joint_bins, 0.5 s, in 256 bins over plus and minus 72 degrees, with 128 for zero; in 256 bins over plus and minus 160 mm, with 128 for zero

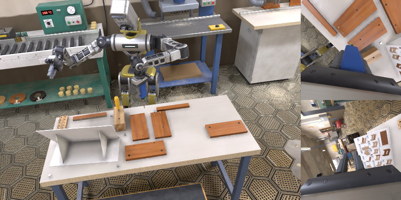R joints 25 59 12 115 52 -70 -72, 522 -420 414, 93 0 -36, -36 3 -93, 20. L joints 104 36 -100 101 103 -88 -63, 428 131 247, -6 1 -100, 80 -60 -5, 42. Torso joints 462. Base. Camera 1705 442 1194, -77 -16 -62, -15 99 -7

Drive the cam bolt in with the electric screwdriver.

128 128 128 128 128 128 128 45 126 137 129 137 123 128 74 74 128 128 128 128
